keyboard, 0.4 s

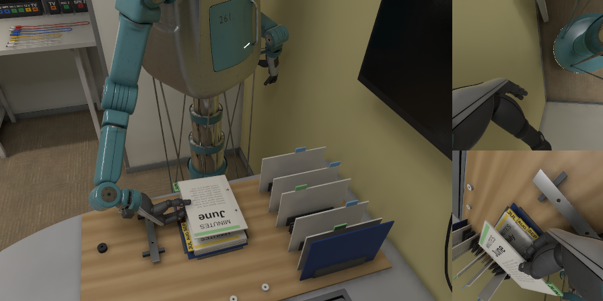R -96 752 626, 94 -11 32, 13 99 -3, 0, tips 15 40 124, 21 54 124, 4 54 125. L 152 704 1314, -53 59 61, -65 -74 15, 96, tips 15 12 123, 21 -106 124, 4 -106 125. Base. Camera 1592, 1 66 75, 100 -2 0

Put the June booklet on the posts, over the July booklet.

R> f2 w1 e1 j1
